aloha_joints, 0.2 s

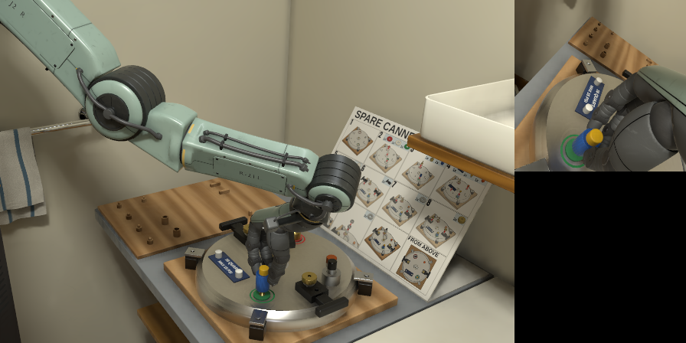R joints 96 39 42 27 -109 -130, 102 -510 108, 0 6 -100, 80 60 3, 9, tips 20 38 149, 31 75 151, 8 57 147, -13 52 67. Torso joints 800. Base. Camera -766 -605 696, 90 13 -41, 15 -99 3
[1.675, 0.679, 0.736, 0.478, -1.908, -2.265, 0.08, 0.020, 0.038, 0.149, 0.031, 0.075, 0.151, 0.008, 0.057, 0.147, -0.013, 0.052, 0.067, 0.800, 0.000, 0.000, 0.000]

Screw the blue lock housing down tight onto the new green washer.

[1.667, 0.688, 0.719, 0.464, -1.901, -2.256, 0.00, 0.023, 0.051, 0.145, 0.029, 0.062, 0.146, 0.008, 0.058, 0.147, -0.013, 0.052, 0.067, 0.800, 0.000, 0.000, 0.000]
